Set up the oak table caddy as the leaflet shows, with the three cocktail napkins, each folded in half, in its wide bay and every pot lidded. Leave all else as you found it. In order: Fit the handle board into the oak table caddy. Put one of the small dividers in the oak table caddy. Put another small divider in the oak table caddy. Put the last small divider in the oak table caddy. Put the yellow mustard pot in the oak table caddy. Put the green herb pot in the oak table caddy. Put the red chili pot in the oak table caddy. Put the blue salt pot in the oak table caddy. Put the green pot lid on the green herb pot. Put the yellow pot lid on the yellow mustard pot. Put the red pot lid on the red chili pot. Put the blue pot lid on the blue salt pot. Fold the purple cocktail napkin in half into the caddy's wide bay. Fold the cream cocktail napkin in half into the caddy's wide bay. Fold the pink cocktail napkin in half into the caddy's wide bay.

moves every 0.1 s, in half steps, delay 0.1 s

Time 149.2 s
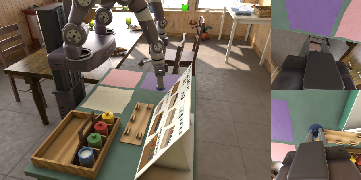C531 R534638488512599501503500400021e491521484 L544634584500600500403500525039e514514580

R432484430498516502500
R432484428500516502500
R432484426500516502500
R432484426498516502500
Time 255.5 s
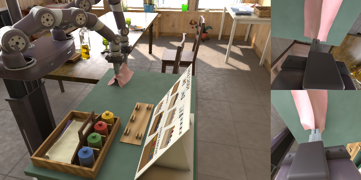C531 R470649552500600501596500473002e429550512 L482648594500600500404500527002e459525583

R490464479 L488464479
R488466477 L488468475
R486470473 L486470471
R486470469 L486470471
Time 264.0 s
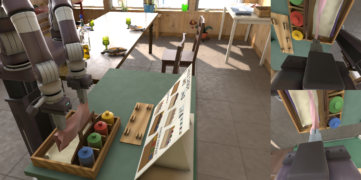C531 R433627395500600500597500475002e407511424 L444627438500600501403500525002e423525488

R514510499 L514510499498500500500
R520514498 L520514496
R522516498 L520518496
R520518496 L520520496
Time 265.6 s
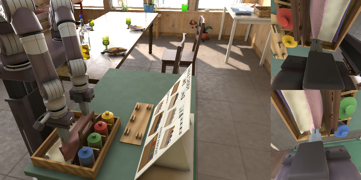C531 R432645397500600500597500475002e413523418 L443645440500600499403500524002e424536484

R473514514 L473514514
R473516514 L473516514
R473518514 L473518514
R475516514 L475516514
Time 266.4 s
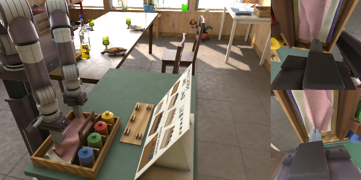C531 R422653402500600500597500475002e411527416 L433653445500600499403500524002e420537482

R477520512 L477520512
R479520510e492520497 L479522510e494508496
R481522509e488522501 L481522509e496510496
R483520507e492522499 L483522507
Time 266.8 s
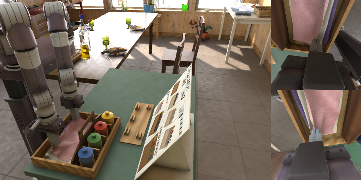C531 R417658404500600500597500475002e409532415 L428658447500600499403500524002e417540480

R485516507e492518499 L485518507e496510496
R490510505e492514503 L488512505e494510494
R494504502e496508502 L494504502
Re498504500
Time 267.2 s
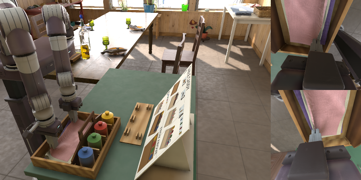C531 R415661405500600500597500475002e407534415 L426661447500600499403500524002e416542479

hold
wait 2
R498498502500498500514 L498498502500500500514
hold
hold
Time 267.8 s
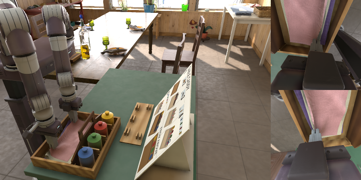C531 R415661405500600500597500475013e407534415 L426661447500600499403500524013e416542479

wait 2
R496498504 L496498502
R494498504e490502507 L494498502e498500498
R492498505e489504511 L492498505e494500496
R492496503 L490498505e494498498
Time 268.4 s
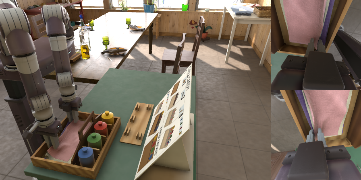C531 R414661405500600500597500476016e406534416 L425661447500600499403500524016e416542479

R492494503 L490496505e494498500
R492490505 L494490502
R494482504 L496482504
R496472502 L496472504
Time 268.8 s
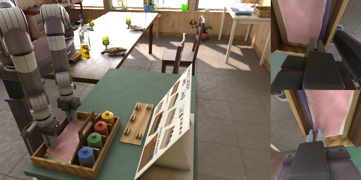C531 R413660405500600500597500476016e405534417 L424660448500600499403500524016e415541479

R498464502 L496464504
R500452502 L500452500
R504440502 L504440502
R508434501 L508434501
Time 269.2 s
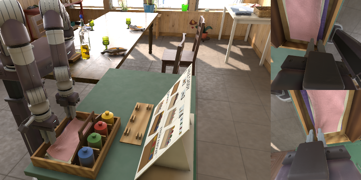C531 R413653405500600500597500476016e403527419 L423653448500600499403500524016e414535481

R510434499 L510434501
R508450499 L508450499
R504474502 L504474500
hold
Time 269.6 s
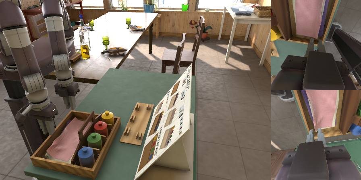C531 R415640405500600500597500476016e400517425 L425641448500600499403500524016e414525485

R498500502 L498500502
hold
hold
R498496502 L498496504
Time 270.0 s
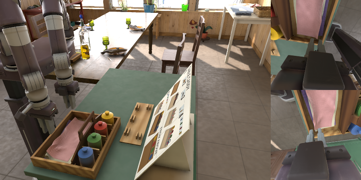C531 R415640405500600500597500476016e400517425 L426640447500600499403500524016e414525485

R498496500500500500506 L498494506500500500509
R496492496 L499490512
R494488494498500500516 L502482520500500500514
R489478487 L502472532
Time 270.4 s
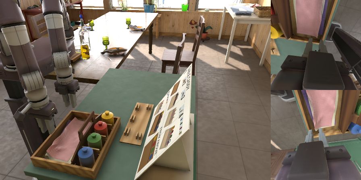C531 R414639404500600500597500476033e399516425 L426639449500600500403500524038e414524486

R485472481500500500513 L503466544500500500512
R480466471 L504464556
R477466464500500500510 L507466566502500500507
R475466456 L510472573
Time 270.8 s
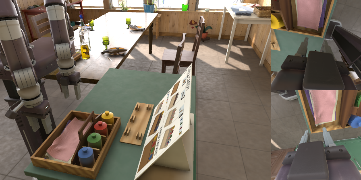C531 R411633399500600500597500476057e396513425 L427632458500600499403500524059e415516492

R472470452500500500506 L512478575500500498505
R472476450 L512484577
R474480448498500502506 L512486579502500500506
R472482448 L512486581
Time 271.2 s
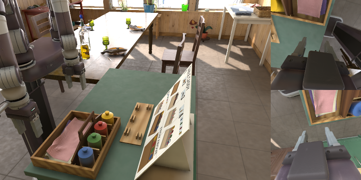C531 R406628388501600501597500476069e391511423 L429628474500600499403501524070e417507500

R472480444498500500506 L514484581502500500505
R472482448 L512486579
R474482450500500500504 L512486577502500500504
R477484458 L511486571
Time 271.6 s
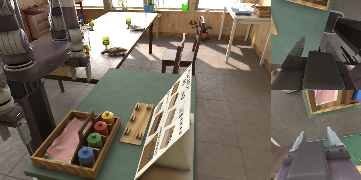C531 R400624377501600500597500476079e387511418 L432625490500600499403500524078e420502509

R479486463 L511488565
R486490475498500502500 L508492550
R491494483 L505494536
R495496492 L504496522
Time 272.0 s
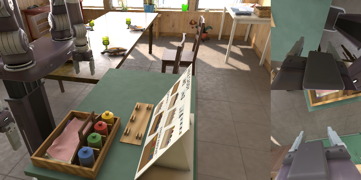C531 R397622369500600500597500476079e385512414 L433622501500600500403500524078e422498516

L503498512
R498496500
hold
hold
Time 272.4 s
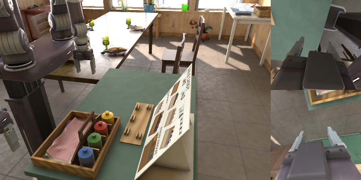C531 R396622368500600500597500476079e385512414 L434622503500600500403500524078e423497518

hold
hold
hold
hold
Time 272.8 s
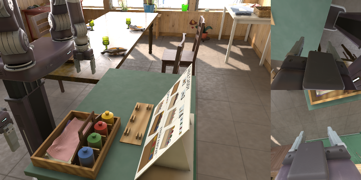C531 R396622368500600500597500476079e385512414 L434622503500600500403500524078e423497518

hold
hold
hold
hold
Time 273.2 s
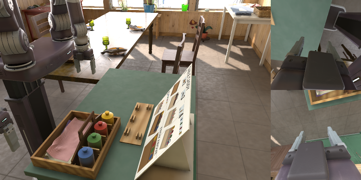C531 R396622368500600500597500476079e385512414 L434622503500600500403500524078e423497518

done
